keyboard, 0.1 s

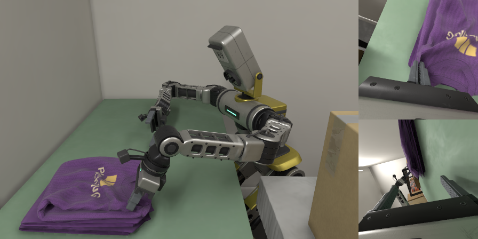R -128 489 1045, -19 22 -96, 4 98 22, 110. L -135 488 603, -50 87 -3, -7 0 100, 4. Base. Camera 1371, -1 38 92, 100 2 0

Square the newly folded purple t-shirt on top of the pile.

L> a2 f2 s1 x3
